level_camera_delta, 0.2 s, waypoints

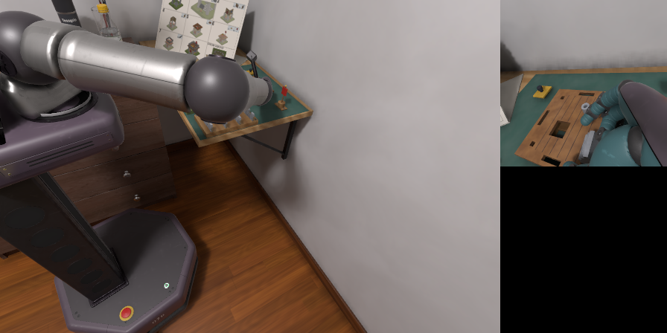R 40 455 849, -51 54 67, 80 1 60, 29, tips 15 16 125, 15 77 125, 6 44 74, -10 40 66, -21 40 59. Base. Camera 1293, 6 73 68, 100 -9 0

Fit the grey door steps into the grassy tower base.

R499491501483500488501t500500500i500500500m500500499r500500500l500499501 B500500500
